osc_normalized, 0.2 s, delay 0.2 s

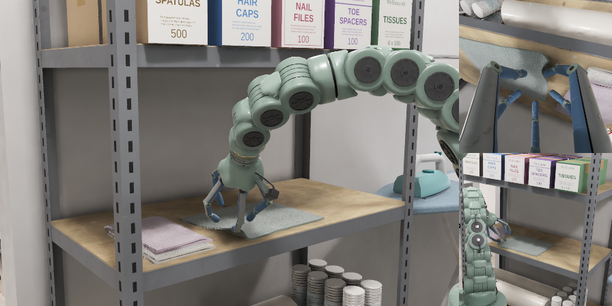R 549 264 1002, 56 -28 -78, 65 73 21, 64, tips 0 -38 192, 36 -12 192, 22 31 192, -22 31 191, -36 -12 192. Camera -379 970 1329, 79 -59 -16, -60 -80 0

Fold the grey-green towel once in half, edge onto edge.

[0.004, -0.039, -0.047, 0.182, -0.002, 0.002, 0.30, 0.000, 0.000, 0.000, 0.000, 0.000, 0.000, 0.000, 0.000, 0.000, 0.000, 0.000, 0.000, 0.000, 0.000, 0.000]
